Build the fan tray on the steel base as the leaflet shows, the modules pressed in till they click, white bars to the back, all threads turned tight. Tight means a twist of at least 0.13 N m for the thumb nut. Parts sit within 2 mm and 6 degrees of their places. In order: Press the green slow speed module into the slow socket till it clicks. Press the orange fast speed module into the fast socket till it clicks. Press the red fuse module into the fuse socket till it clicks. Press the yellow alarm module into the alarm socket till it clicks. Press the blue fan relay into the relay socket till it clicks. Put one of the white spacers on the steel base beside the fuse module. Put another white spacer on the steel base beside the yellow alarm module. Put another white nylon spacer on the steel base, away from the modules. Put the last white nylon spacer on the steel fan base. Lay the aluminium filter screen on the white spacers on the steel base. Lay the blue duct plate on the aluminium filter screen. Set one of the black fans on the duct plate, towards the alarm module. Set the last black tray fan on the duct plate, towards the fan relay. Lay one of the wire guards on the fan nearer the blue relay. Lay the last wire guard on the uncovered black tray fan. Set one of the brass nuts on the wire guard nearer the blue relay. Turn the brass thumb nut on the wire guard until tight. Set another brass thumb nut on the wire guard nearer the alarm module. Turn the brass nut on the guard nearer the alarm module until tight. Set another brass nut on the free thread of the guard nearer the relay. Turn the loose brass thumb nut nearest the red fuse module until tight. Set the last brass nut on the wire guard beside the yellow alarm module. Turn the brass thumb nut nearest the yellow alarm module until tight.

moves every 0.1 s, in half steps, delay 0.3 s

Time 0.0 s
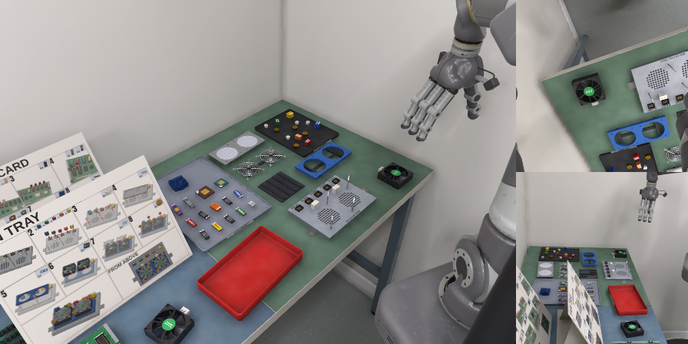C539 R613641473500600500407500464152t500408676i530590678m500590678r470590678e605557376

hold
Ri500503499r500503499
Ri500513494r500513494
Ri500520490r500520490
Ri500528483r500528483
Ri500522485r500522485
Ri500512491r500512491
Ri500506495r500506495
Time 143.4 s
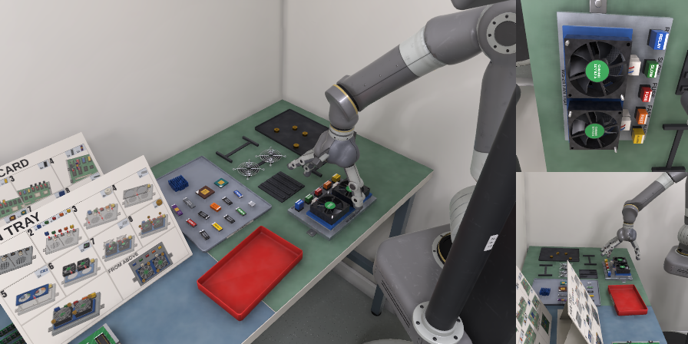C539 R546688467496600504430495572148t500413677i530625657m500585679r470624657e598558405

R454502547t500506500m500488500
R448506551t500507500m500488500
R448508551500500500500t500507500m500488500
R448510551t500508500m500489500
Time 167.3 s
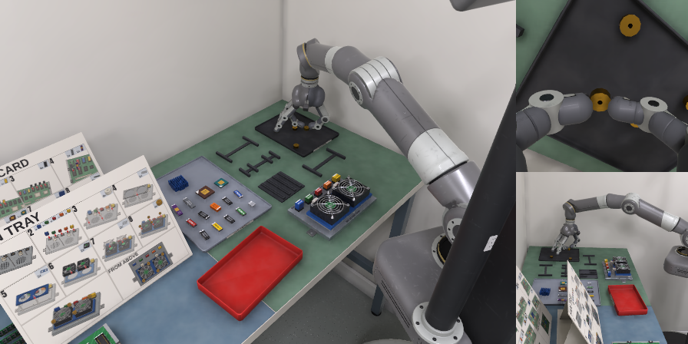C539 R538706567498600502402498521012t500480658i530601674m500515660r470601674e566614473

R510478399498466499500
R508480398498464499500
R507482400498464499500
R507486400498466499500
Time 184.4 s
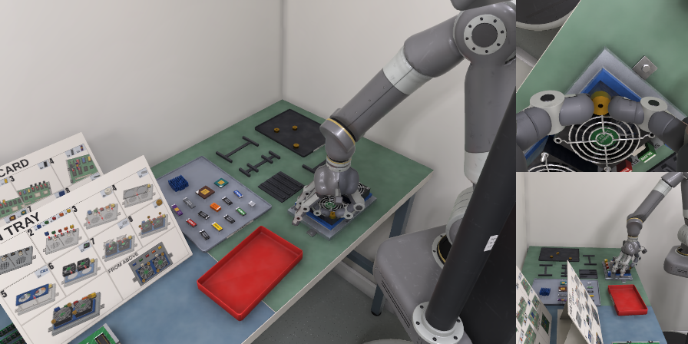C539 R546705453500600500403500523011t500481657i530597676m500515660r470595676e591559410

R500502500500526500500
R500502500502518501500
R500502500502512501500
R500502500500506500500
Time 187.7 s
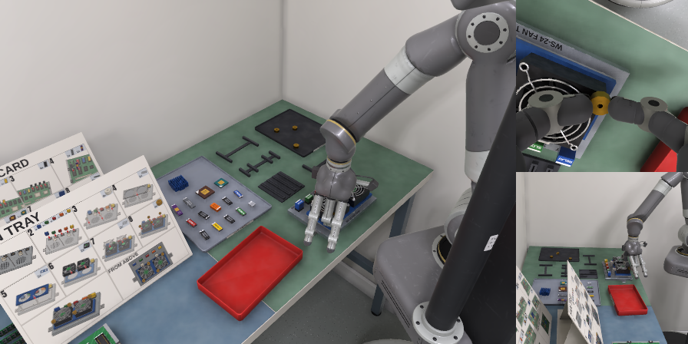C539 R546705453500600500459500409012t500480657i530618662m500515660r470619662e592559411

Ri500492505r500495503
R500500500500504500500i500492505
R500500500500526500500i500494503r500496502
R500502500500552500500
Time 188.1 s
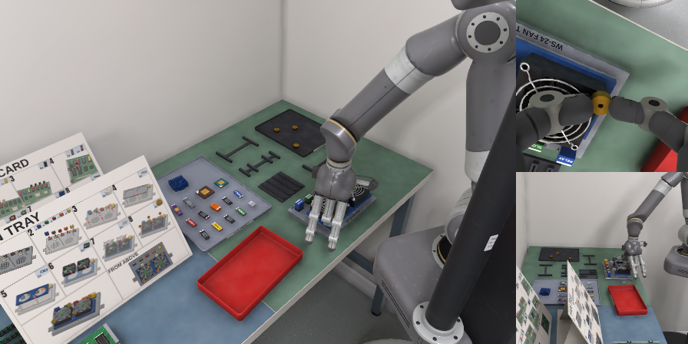C539 R546705453500600500459500409012t500481657i530607670m500516660r470609670e592559411

R500502500500574500500r500495503
R500502500500586500500i500497501r500495502
R500502500500590500500
R500502500500588500500i500496501r500497501
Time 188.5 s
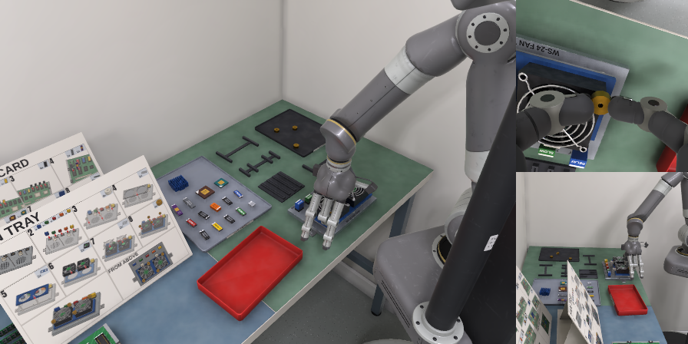C539 R546705453500600500447500415011t500481657i530600675m500515660r470604672e592559410

R500502500500574500500r500496502
R500502500500558500500
R500502500499542502500
R501502498499528502500
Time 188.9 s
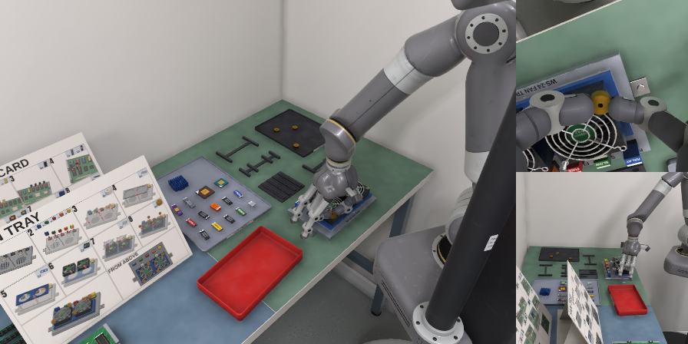C539 R546705453500600500404500472011t500481657i530596676m500515660r470598675e591559410

R501502498500518500500
R501502498500514500500
hold
hold
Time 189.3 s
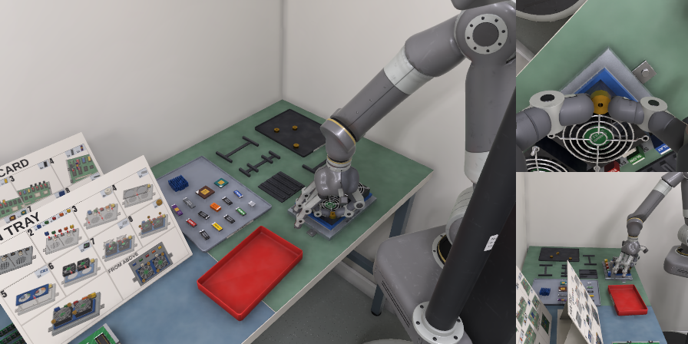C539 R546705454500600500400500504011t500481657i530594676m500515660r470595676e591559410

Rt500515491m500475484
R499500497t500505497m500490495
Rt500499500m500501500
Rt500498500m500502500
Rt500497500m500504500
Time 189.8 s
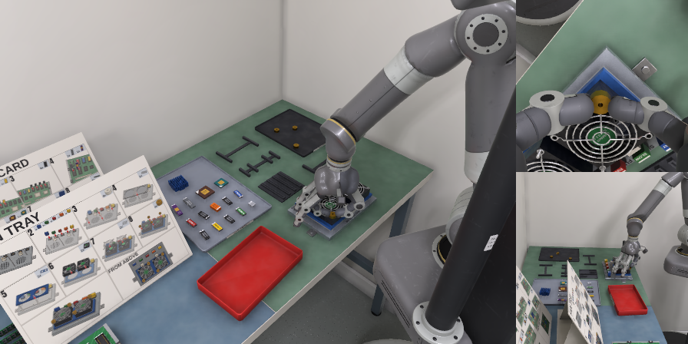C539 R546705454500600500400500509011t500481657i530594676m500515660r470595677e591559410

R499498502t500499500m500501500
R499478506500502500500t500495500i500506498m500505500r500505497
R499458517500504500500i500518491r500517491
R492462549500514500500t500498501i500520489r500519489
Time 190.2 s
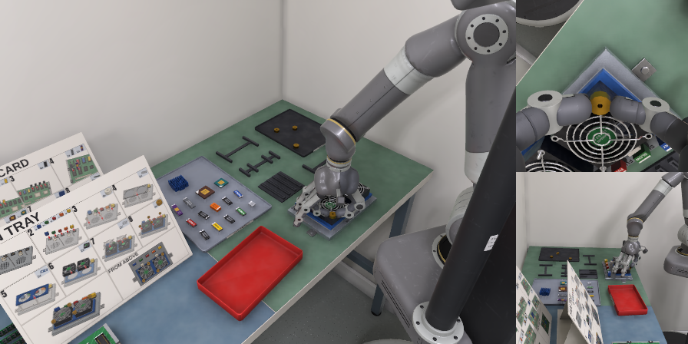C539 R546704453500600500401500510015t500479657i530594676m500517660r470595677e591559409

R484476585498522499500i500518489r500518488e467510524
R480488608498526499500i500513490r500513490
R481496612501528498500i500509492r500511492
R482500613503530499500i500506495
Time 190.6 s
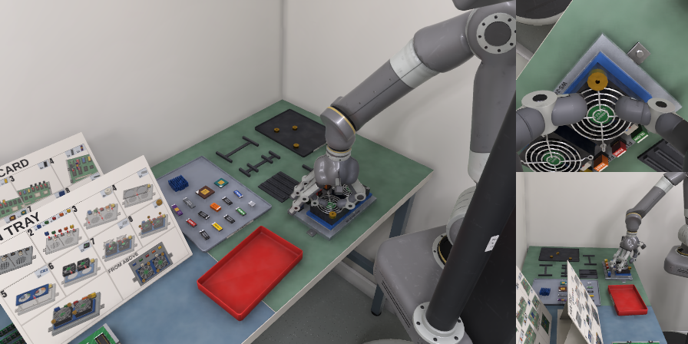C539 R545698456499600500401499513023t500475657i530606671m500521660r470605671e594559409

R480504614502530501500i500504497r500503497
R480508614502530501500r500501499
R481510615502530501500r500503497
R481512615502530501500e450550565
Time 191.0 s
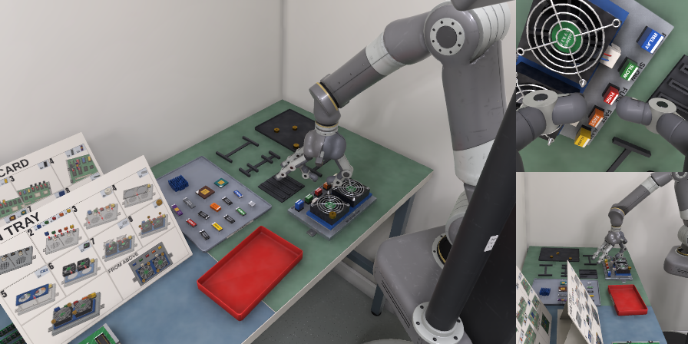C539 R541696483500600500407501536024t500475658i530623659m500522660r470624658e581564420

R481514612502528501500e452556566
R479514611502528501500e460560567
R482516613502530501500e465566570
R481520615502530501500e471576572
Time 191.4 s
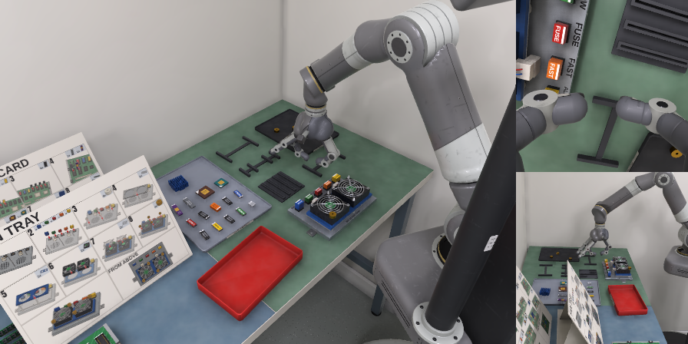C539 R537698509501600499418501557024t500475658i530625657m500522660r470622659e570574435

R480524610504528502500e475582572
R482526600504526502500e482582567
R486526586503522504500e489578561
R490526564501516503500e494566546
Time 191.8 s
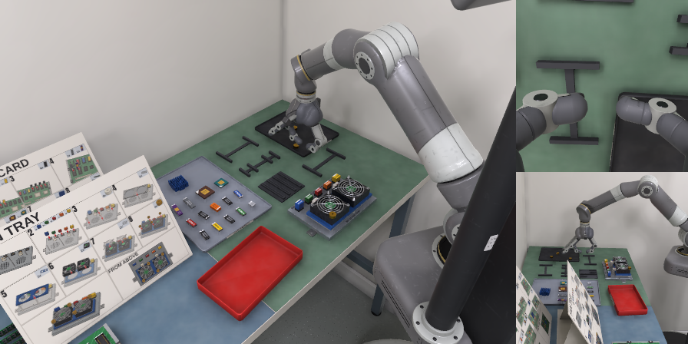C539 R532702534501600499433502574024t500475658i530625657m500522660r470622659e561590451

R493526539502510501500e497544530
R496514518
R497502505
hold
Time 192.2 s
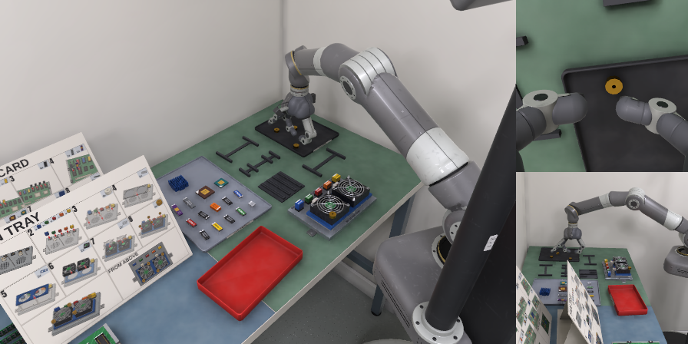C539 R530707552500600499446501584024t500475658i530625657m500522660r470622659e558608465

hold
R500516500
R500530500
R500534500500498500500
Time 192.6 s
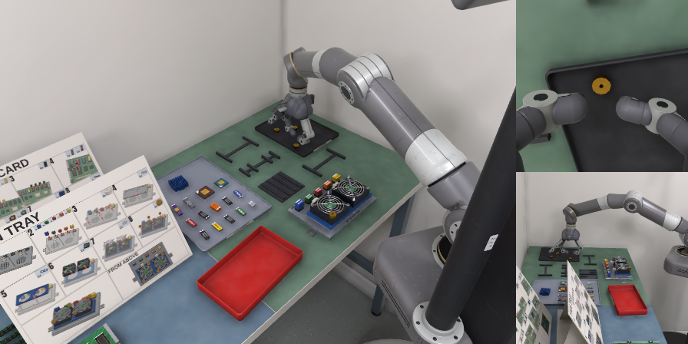C539 R529710556500600500448500586024t500475658i530625657m500522660r470622659e558611467

R500528500t500504500m500496500r500502498
R500518500t500505500m500495500
R502510501t500505500m500495500
Rt500504500m500495500r500503497
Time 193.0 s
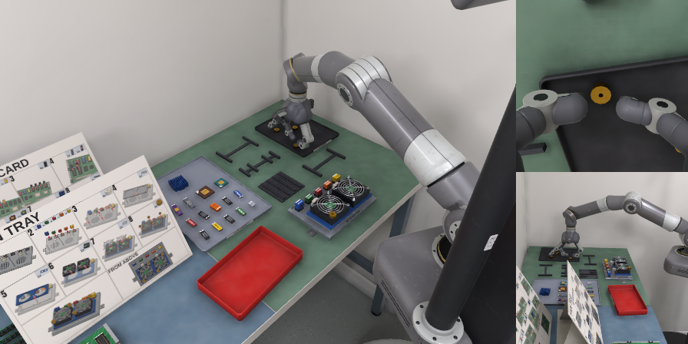C539 R529714556500600500448500585024t500475658i530625657m500522660r470622659e558613468

Rt500503500m500495500
Rt500498500m500495500
Rt500500498m500497498r500503497
Rt500502498i500497503m500496497r500501499
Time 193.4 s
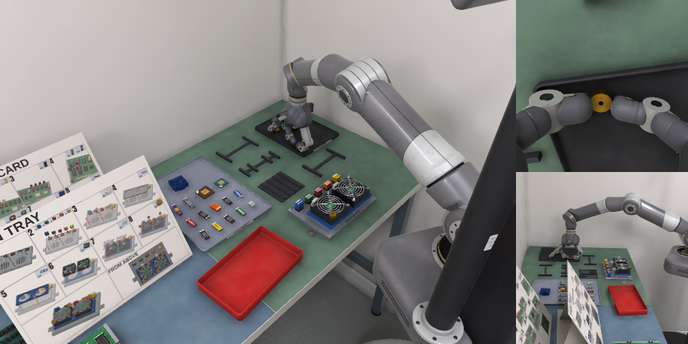C539 R529718556500600500447500585013t500480658i530625657m500517660r470621660e557614468

Rt500503498i500494505r500498501
Rt500504498i500493506m500496498r500497502
Rt500505498i500493505m500495498r500497503
R500492500i500492506m500494497r500498502
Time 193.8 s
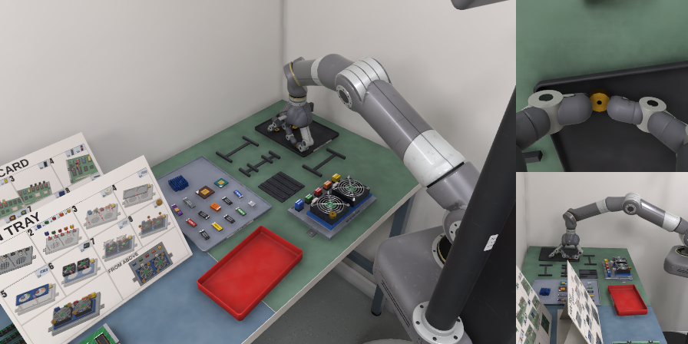C539 R529718556500600500447500585012t500479658i530625657m500515660r470621661e557614468

R500484500t500505498i500492506m500493497r500498501
R501472498t500506498i500492505r500496503
R503462493500502500500i500492505r500497502
R509454480500508500500i500493504m500492496r500499500
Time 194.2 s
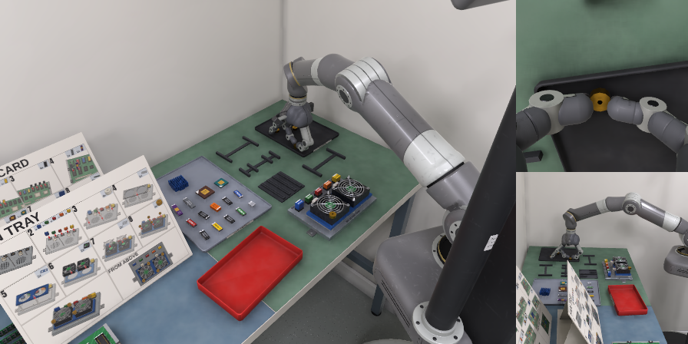C539 R529717556500600500448500585011t500480658i530616664m500515660r470614666e558614468

R514452465500514500500t500505497i500492504r500499500
R519452449500522500500i500493504r500497502
R526454435498528499500i500494503r500494504
R534458423498532499500i500495502
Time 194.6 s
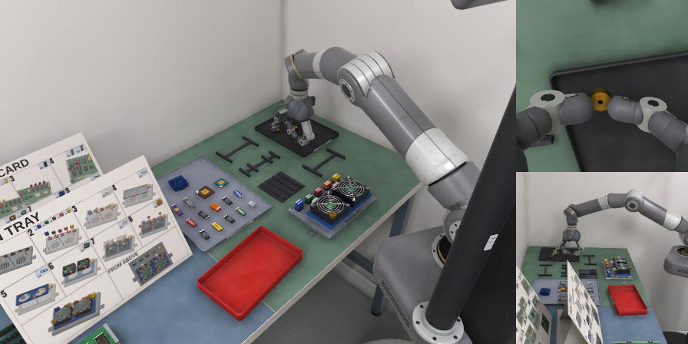C539 R530709554500600500450500587011t500481658i530606671m500515660r470608670e558608465

R537462416500534500500r500498501
R539466412498536499500i500497501e511434424
R538470410498538499500
R538476410498538499500r500499500
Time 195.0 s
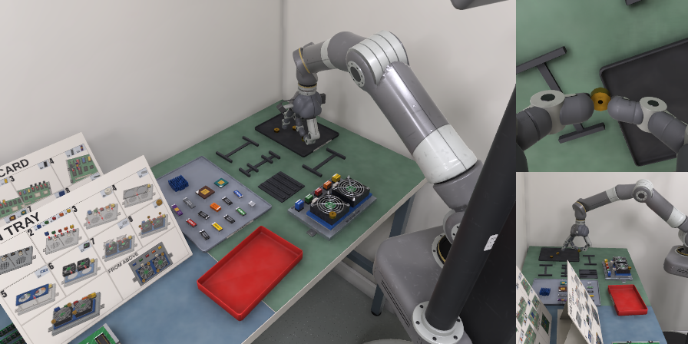C539 R535699540500600500469500595011t500481658i530597675m500515660r470604673e560591452

R541478409498538499500
R541480409498538499500r500497501
R539484408496538498500r500496502
R540490406496538498500r500495502
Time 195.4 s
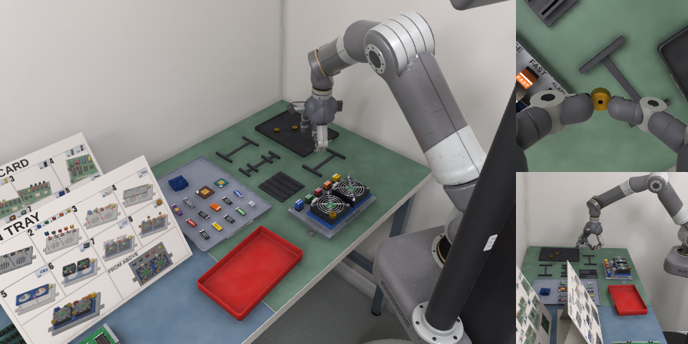C539 R544693520499600501497499600011t500481658i530595676m500515660r470603673e564577435

R541494407499540497500
R541498409499540497500m500492496r500496502
R539502408498538499500
R535514415498536499500
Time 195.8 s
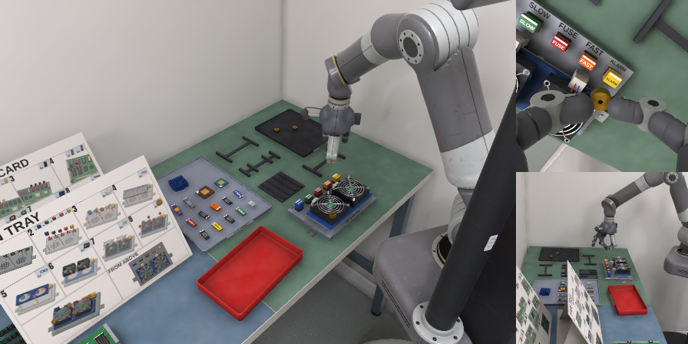C539 R552689499499600500527500596011t500481658i530595676m500515660r470599675e575566419

R533524425498532499500
R522530448498520499500
R511532472498510499500
R505520489499504497500
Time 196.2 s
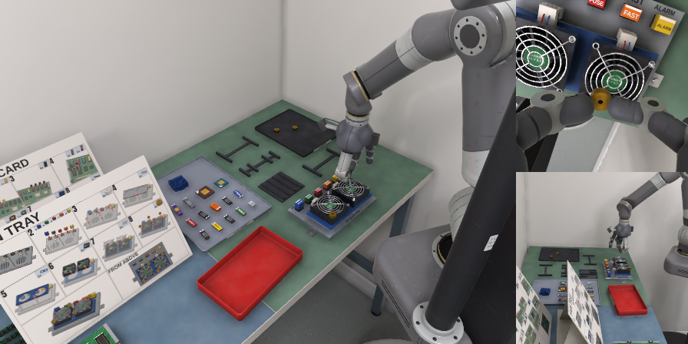C539 R561691479499600501554500584011t500481658i530595676m500515660r470595676e591559408

hold
R502498501500500500500
hold
R499502502
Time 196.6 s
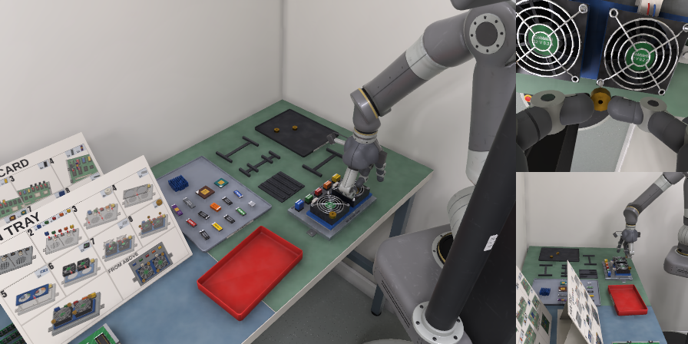C539 R564696471500600500563500578011t500481658i530595676m500515660r470595677e594558406

R498510499
R500518500
R500518500e475506502
R500514500
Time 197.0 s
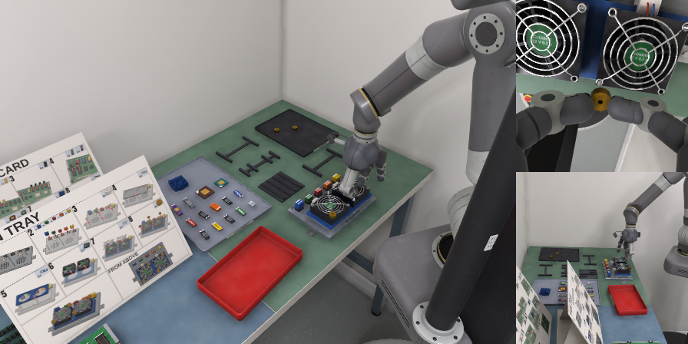C539 R565697471500600500563500578011t500481658i530595676m500515660r470595677e594558407

R500510500
R500508500
R500506500
R501506498
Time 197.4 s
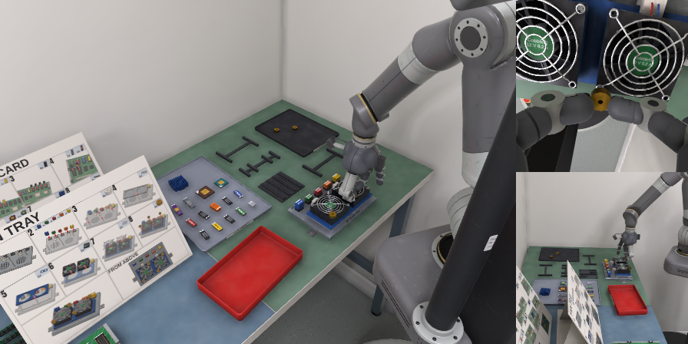C539 R565700471500600500563500578011t500481658i530595676m500515660r470595677e589560407

R501506498
R500506500
R500504500
hold
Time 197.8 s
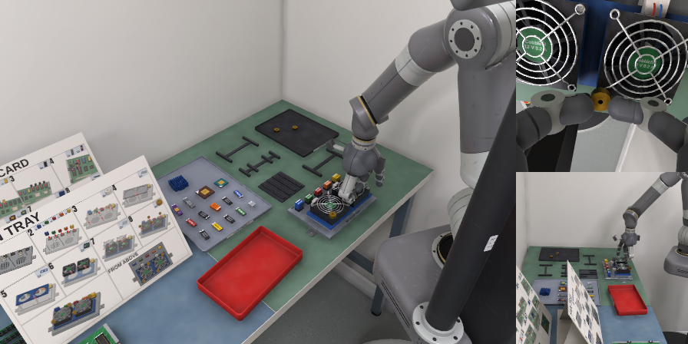C539 R564702471500600500563500578011t500481658i530595676m500515660r470595677e587560408

hold
R500500500t500503498m500496498
Rt500501500m500499500
Rt500498500m500502500
Rt500497500m500503500
Rt500495500m500505500
